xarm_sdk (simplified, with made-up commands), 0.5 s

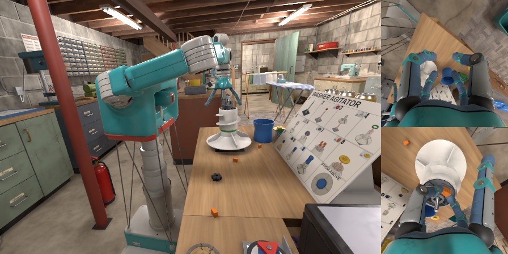R 406 24 220, -1 0 -100, -10 99 0, 13, tips 0 -12 122, 83 0 119, 0 14 122, -79 0 121. L 379 334 335, 0 0 -100, 5 100 1, 44, tips 0 29 123, 29 0 123, 0 -29 123, -29 0 123. Base. Camera 455 -812 380, -24 92 -30, 97 23 -8
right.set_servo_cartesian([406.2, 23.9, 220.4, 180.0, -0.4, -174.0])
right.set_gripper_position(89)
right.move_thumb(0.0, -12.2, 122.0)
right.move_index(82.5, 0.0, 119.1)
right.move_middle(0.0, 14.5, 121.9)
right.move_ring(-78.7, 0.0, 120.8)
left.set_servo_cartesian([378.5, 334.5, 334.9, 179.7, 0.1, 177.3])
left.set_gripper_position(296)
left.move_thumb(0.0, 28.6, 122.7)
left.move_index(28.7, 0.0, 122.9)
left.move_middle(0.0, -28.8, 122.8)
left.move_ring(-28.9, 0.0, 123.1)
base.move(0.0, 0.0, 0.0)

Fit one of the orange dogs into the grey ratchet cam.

right.set_servo_cartesian([406.0, 25.0, 213.1, 180.0, -0.4, -174.5])
right.set_gripper_position(0)
right.move_thumb(0.0, 1.1, 114.3)
right.move_index(84.1, 0.0, 118.3)
right.move_middle(0.0, -5.5, 110.3)
right.move_ring(-78.3, 0.0, 121.0)
left.set_servo_cartesian([378.6, 334.5, 334.9, 179.7, 0.1, 177.3])
left.set_gripper_position(298)
left.move_thumb(0.0, 28.7, 122.7)
left.move_index(29.1, 0.0, 123.0)
left.move_middle(0.0, -28.9, 122.8)
left.move_ring(-29.6, 0.0, 123.0)
